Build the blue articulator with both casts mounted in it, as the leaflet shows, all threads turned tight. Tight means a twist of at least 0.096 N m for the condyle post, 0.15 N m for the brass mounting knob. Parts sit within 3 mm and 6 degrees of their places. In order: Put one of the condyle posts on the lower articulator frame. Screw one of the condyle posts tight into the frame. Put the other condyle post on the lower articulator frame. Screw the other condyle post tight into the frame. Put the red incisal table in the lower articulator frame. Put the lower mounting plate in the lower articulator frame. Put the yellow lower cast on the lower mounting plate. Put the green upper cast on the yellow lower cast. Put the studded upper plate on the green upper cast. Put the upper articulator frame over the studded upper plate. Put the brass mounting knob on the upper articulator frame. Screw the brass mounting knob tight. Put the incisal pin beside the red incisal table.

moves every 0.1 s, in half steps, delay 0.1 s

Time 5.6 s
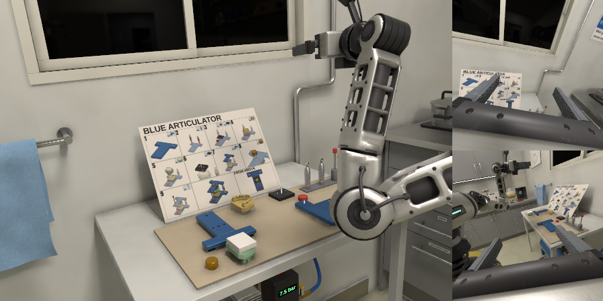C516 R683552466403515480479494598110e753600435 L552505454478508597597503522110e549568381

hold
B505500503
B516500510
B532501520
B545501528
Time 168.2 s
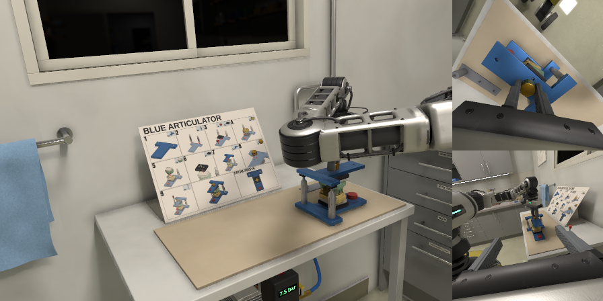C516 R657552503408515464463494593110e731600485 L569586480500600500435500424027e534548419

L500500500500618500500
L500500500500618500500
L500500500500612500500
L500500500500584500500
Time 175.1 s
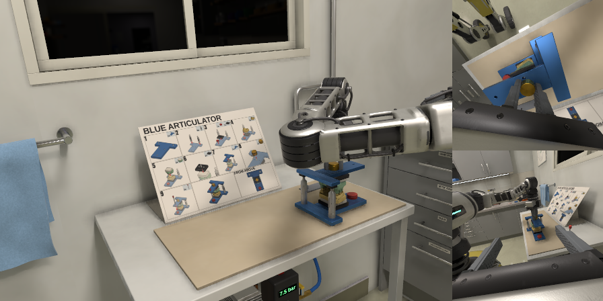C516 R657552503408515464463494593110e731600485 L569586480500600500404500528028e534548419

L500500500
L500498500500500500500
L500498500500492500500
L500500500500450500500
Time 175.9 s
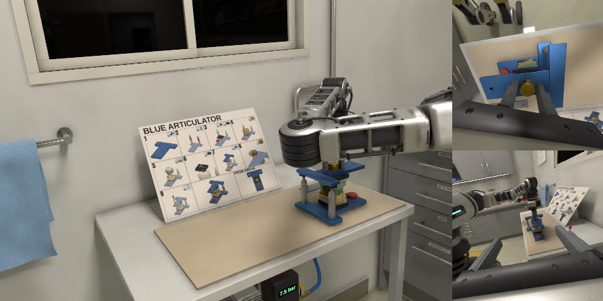C516 R657552503408515464463494593110e731600485 L569586480500600500406500467036e534548419

L500500500500380500500
L500500500500380500500
L500500500502378499500
L500500500502378499500e499492498
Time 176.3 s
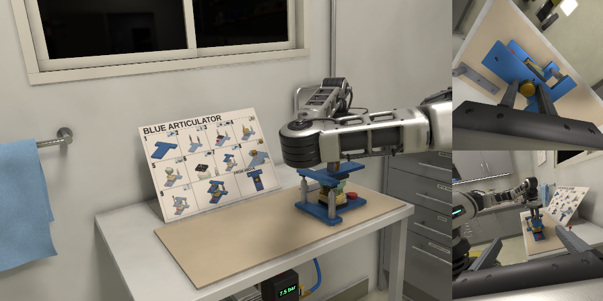C516 R657552503408515464463494593110e731600485 L569586480500600500466500406036e534549419

L500500500500380500500
L498500501500380500500
L500500500500380500500
L500500500500380500500
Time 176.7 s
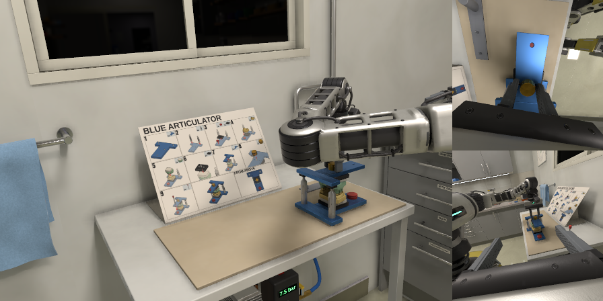C516 R657552503408515464463494593110e731601486 L569586480500600500552500415036e534548419

L500500500500380500500
L500500500500380500500
L500500500500378500500
L500500500500378500500
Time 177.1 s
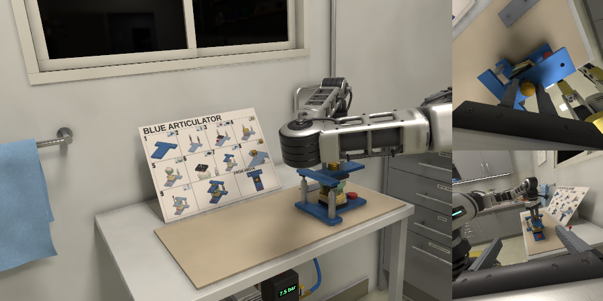C516 R657552503408515464463494593110e731601486 L569586480500600500597500476036e534548419

L500500500500380500500
L500500500500380500500e499494498
L500500500500380500500
L500500500500380500500
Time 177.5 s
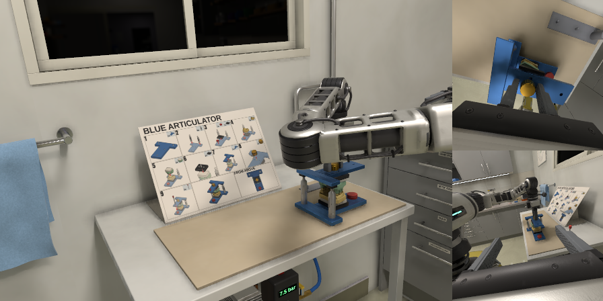C516 R657552503408515464463494593110e731601486 L569586480500600500572500569036e534548419

L500502500500380500500
L500500500500380500500
L500500500500380500500
L500500500500378500500
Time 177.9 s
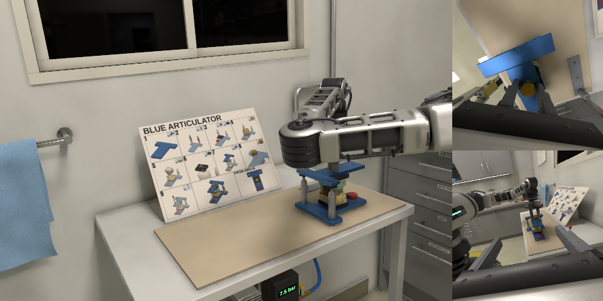C516 R657552503408515464463494593110e731601486 L569586480500600500492500600036e534549419

L500500500500386500464
L500500500500430500500
L500500500500474500500
hold
